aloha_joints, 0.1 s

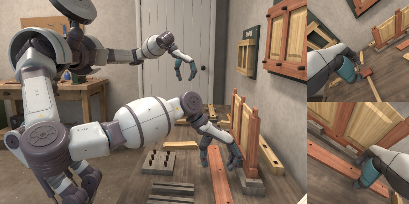R joints 72 48 -47 103 38 -73 41, 794 -264 61, -1 -1 -100, 100 2 -1, 66, tips 21 15 153, 33 100 154, 9 101 154. L joints 105 71 -63 127 64 -81 53, 650 297 308, 2 0 -100, -100 2 -2, 36, tips 21 -30 153, 34 -86 154, 9 -86 154. Torso joints 413. Base. Camera 709 -1045 466, -18 96 -22, 98 18 -2
[1.833, 1.243, -1.105, 2.224, 1.117, -1.406, 0.928, 0.30, 0.021, -0.030, 0.153, 0.034, -0.086, 0.154, 0.009, -0.086, 0.154, 1.262, 0.830, -0.815, 1.792, 0.668, -1.268, 0.710, 0.55, 0.021, 0.015, 0.153, 0.033, 0.100, 0.154, 0.009, 0.101, 0.154, 0.413, 0.000, 0.000, 0.000]

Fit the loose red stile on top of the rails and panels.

[1.833, 1.243, -1.105, 2.223, 1.117, -1.406, 0.927, 0.30, 0.021, -0.030, 0.153, 0.033, -0.086, 0.154, 0.009, -0.086, 0.154, 1.231, 0.823, -0.821, 1.776, 0.642, -1.233, 0.714, 0.55, 0.021, 0.016, 0.153, 0.034, 0.100, 0.154, 0.009, 0.100, 0.154, 0.413, 0.000, 0.000, 0.000]
